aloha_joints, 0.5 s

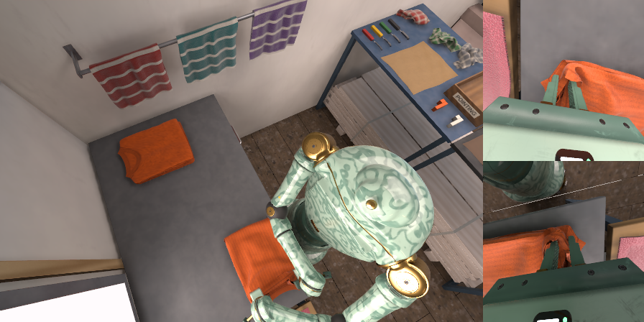R joints 55 -16 -83 81 88 -122 -48, 308 163 811, -1 2 -100, 0 100 2, 20. L joints 52 22 -50 86 90 -127 -91, 509 157 810, -1 2 -100, 0 -100 -2, 20. Torso joints 309. Base. Camera 507 -40 1996, -18 -32 -93, -89 46 1
[0.906, 0.387, -0.879, 1.505, 1.578, -2.215, -1.585, 0.18, 0.962, -0.277, -1.444, 1.410, 1.533, -2.132, -0.836, 0.18, 0.309, 0.000, 0.000, 0.000]

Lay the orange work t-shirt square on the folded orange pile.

[0.946, 0.403, -0.950, 1.491, 1.593, -2.346, -1.491, 0.18, 0.913, -0.272, -1.402, 1.416, 1.364, -1.927, -0.988, 0.18, 0.309, 0.000, 0.000, 0.000]
